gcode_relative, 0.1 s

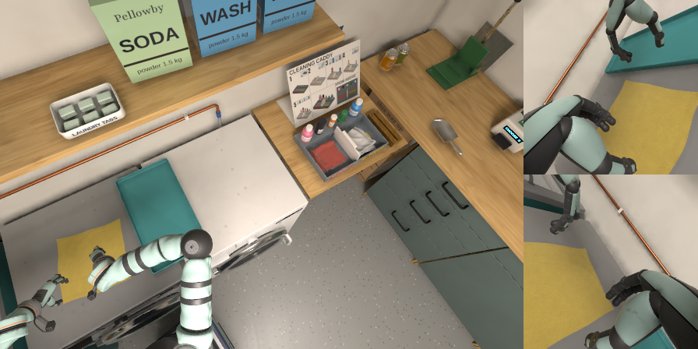R 507 -113 163, 4 1 -100, 98 19 4, 50, tips 13 8 104, 18 70 105, 3 71 105. L 502 49 164, 0 0 -100, -82 58 0, 49, tips 13 -8 104, 18 -70 106, 4 -70 105. Base. Camera 115 -453 1234, 28 -27 -92, -60 -80 4

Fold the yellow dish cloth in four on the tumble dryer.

T1 G91 G1 X5.2 Y1.8 Z-2.2 A0.0 B0.0 C-3.8 S49.6
T2 G91 G1 X12.8 Y5.5 Z-2.4 A-0.2 B0.1 C3.1 S49.7
